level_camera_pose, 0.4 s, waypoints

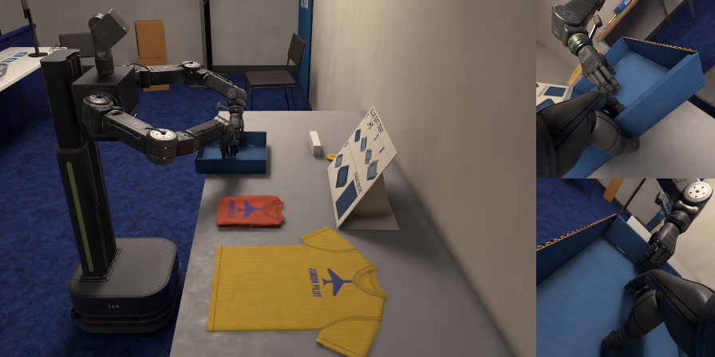R -162 795 1694, 1 100 2, 15 -2 99, 79, tips 13 -7 104, 18 85 105, 3 85 105, -11 85 103, -23 84 88. L -146 788 1863, 0 100 -1, -1 1 100, 39, tips 13 -20 104, 18 -72 105, 4 -72 105, -10 -71 102, -23 -65 92. Base. Camera 808, 0 46 89, 100 -1 0
R460699673501600502515498599079t500500500i500500500m500500500r500500500l500500500 L464697716500600499499501600039t500500500i500500500m500500500r500500500l500500500 B500500500

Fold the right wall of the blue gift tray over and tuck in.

R460702673500600500515500599080t500501501i500499500m498508500l500501500 L464697717500600490499510600036t500497500i499500500m500501500l500499500
